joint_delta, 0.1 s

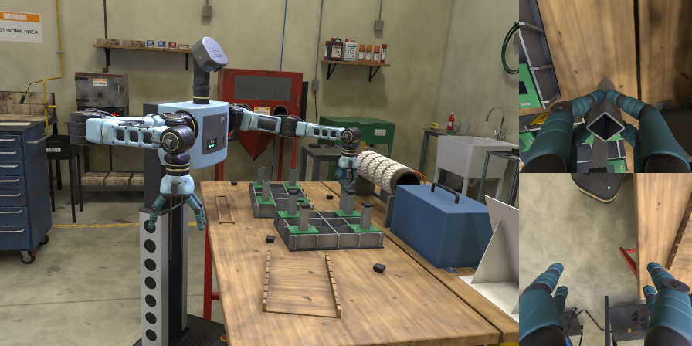R joints 79 119 -77 120 96 -91 -22, 274 -508 213, 0 0 -100, 91 41 0, 112, tips 19 -64 131, 19 64 131, -19 64 131, -19 -64 131. L joints 76 47 -73 65 -102 92 39, 576 357 141, 0 0 -100, 92 38 0, 0, tips 20 7 129, 19 -8 130, -19 -9 130, -19 10 130. Torso joints 773. Base. Camera 820 -1365 619, -34 91 -25, 93 37 6

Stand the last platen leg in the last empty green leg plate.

Rt500500500i500501500m500500500r500500500 L499586513681528539491500t498477486i500536473m500537472r500463472 B500500500
